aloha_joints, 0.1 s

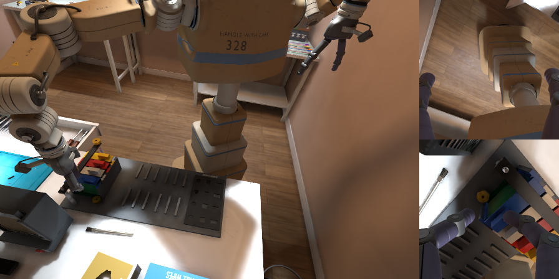R joints 50 81 -64 71 -75 -1 -112, 267 -631 139, 0 0 -100, -98 -18 0, 33, tips 0 -25 146, 0 24 147. L joints 143 20 -103 119 -69 45 -77, 281 144 438, 0 0 -100, 0 -100 0, 126, tips 0 75 146, 0 -74 147. Torso joints 571. Base. Camera 682 -431 689, -61 33 -72, 38 92 11
[2.493, 0.344, -1.800, 2.082, -1.196, 0.789, -1.351, 1.00, 0.000, 0.075, 0.146, 0.000, -0.074, 0.147, 0.877, 1.418, -1.119, 1.238, -1.308, -0.016, -1.962, 0.26, 0.000, -0.025, 0.146, 0.000, 0.024, 0.147, 0.571, 0.000, 0.000, 0.000]

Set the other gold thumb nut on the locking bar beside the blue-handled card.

[2.494, 0.344, -1.799, 2.082, -1.196, 0.790, -1.351, 1.00, 0.000, 0.075, 0.146, 0.000, -0.074, 0.147, 0.907, 1.403, -1.182, 1.263, -1.276, -0.019, -2.389, 0.26, 0.000, -0.026, 0.146, 0.000, 0.025, 0.147, 0.570, 0.000, 0.000, 0.000]
